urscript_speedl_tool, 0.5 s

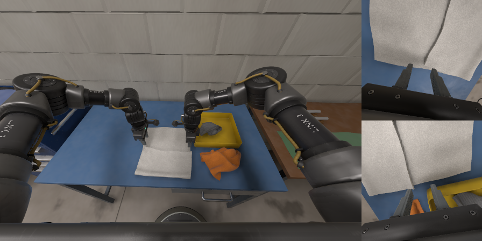R 51 596 375, 0 100 0, 5 0 100, 42. L -206 595 387, 0 100 0, -3 0 -100, 42. Base. Head 0 48. Camera 1516, 0 74 67, 100 0 0

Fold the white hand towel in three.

speedl(in_tool([0.017, 0.200, -0.030, 0.00, 0.29, -0.03]), a=5) # right
rq_move(157) # right
speedl(in_tool([0.003, -0.201, -0.028, -0.02, -0.01, -0.03]), a=5) # left
rq_move(157) # left
set_base([0.000, 0.000, 0.000])
set_head([0.00, 0.00])
